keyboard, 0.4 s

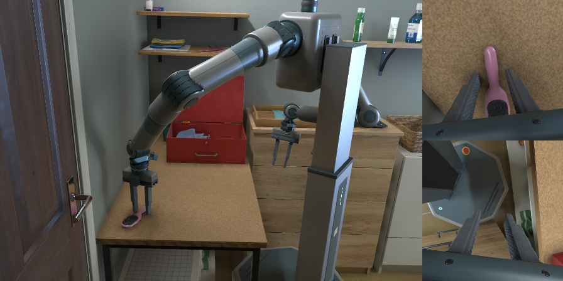R 343 696 1622, -15 98 -13, -95 -11 30, 44. L -253 750 1265, 1 100 0, 92 -1 -39, 48. Base. Camera 1548, 1 34 94, 100 -2 0

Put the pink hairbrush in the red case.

L> f2
